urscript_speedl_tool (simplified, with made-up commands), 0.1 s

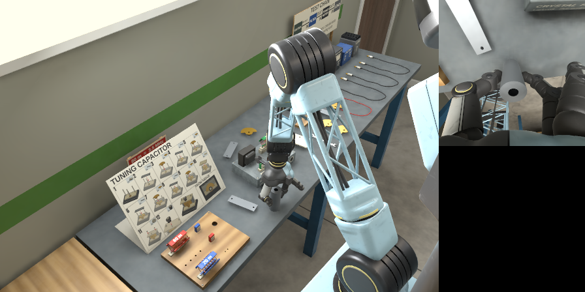R 182 1036 971, 2 100 2, 78 -3 62, 34, tips 0 -30 175, 30 113 167, 0 28 177, -30 111 168. Base. Camera 1095, -2 63 78, 100 3 0

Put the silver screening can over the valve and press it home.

speedl(in_tool([0.007, 0.011, -0.079, 0.00, 0.00, 0.00]), a=5)
rq_move(222)
set_thumb([0.000, 0.000, 0.000])
set_index([0.000, -0.012, 0.006])
set_middle([0.000, 0.000, 0.000])
set_ring([0.000, -0.013, 0.006])
set_base([0.000, 0.000, 0.00])
